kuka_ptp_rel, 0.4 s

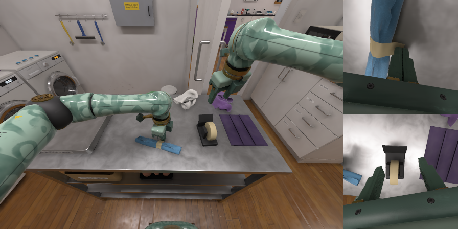R joints 111 42 -89 106 123 -109 78, 523 -182 207, 25 1 -97, 34 -94 8, 60. L joints 90 18 -95 95 112 -99 2, 466 41 19, -1 0 -100, 96 -27 -1, 0. Torso joints 299. Base. Head 0 45. Camera 163 0 477, 71 0 -71, 0 -100 0

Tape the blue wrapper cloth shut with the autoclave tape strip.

L: PTP_REL {A1 -0.76, A2 -0.05, A3 -0.19, A4 -0.21, A5 -0.96, A6 0.51, A7 -0.26}
L: GRIP(5.0)
